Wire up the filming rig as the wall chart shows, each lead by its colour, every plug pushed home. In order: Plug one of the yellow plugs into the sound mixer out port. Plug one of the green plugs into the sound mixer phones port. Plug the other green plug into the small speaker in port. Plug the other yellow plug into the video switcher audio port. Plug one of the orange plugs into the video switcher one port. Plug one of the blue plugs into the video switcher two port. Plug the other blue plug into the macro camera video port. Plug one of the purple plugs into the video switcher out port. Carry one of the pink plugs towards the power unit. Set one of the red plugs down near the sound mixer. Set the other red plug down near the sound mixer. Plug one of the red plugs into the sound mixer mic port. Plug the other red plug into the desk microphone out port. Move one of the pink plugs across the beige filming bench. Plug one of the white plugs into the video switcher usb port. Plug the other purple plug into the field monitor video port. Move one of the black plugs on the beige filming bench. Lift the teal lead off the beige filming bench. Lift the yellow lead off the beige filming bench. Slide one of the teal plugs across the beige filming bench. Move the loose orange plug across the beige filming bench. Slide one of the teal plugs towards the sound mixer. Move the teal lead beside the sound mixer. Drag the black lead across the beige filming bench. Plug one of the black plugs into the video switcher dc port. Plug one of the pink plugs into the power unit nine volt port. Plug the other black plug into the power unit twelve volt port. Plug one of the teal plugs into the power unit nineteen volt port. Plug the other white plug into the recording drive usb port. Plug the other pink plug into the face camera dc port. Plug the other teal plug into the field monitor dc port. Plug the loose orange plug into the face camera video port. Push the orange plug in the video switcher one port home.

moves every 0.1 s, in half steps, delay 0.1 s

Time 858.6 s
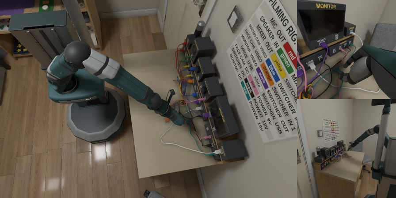C568 R555722316544584532555504416009t515530624i515564625m507544574e444630346

R524536475492496498500
R514520485
hold
hold
hold
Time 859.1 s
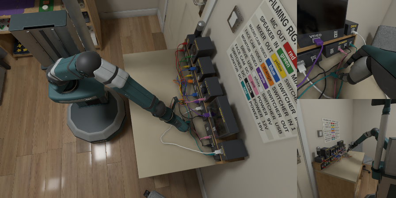C568 R560730310544585529557498418009t515530624i515564625m507544574e451637343

hold
R508514507
R514528513500498500500
R517536515500496500500
R517534515
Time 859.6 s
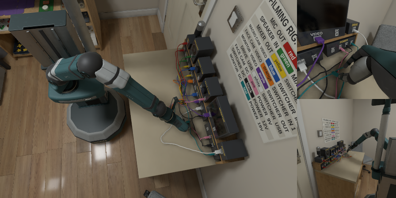C568 R562733311544585529557498418009t515530624i515564625m507544574e452639343

R517534515500496500500
R515532514
R509518508
hold
R500500500
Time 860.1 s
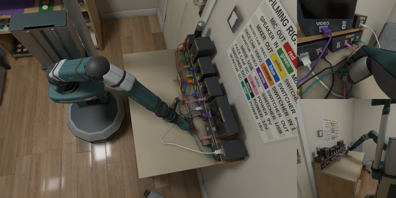C568 R566741314543585530560499420009t515530624i515564625m507544574e457645343

R500500500
Rt500504500i500495500
hold
Rt500504500i500495500
Rt500504500i501495500
